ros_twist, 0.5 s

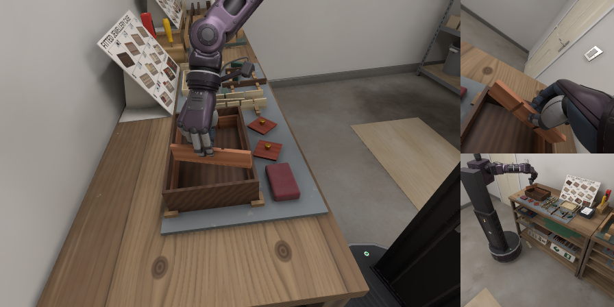R 511 -298 1005, 1 2 -100, 59 80 2, 5, tips 13 29 104, 20 47 105, 6 47 105, -8 36 47, -18 35 43. Base. Camera 576 60 1319, -22 -70 -68, -93 36 -7

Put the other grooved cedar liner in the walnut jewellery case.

twist: {linear: {x: 0.006, y: -0.005, z: -0.006}, angular: {x: 0.01, y: 0.00, z: -0.06}}
gripper: {position: 0.000}
thumb: {thumb_x: 0.000, thumb_y: 0.000, thumb_z: 0.000}
index: {index_x: 0.000, index_y: 0.000, index_z: 0.000}
middle: {middle_x: 0.000, middle_y: 0.000, middle_z: 0.000}
ring: {ring_x: 0.000, ring_y: 0.000, ring_z: 0.000}
little: {little_x: 0.000, little_y: 0.000, little_z: 0.000}
cmd_vel: {linear: {x: 0.000, y: 0.000}, angular: {z: 0.000}}
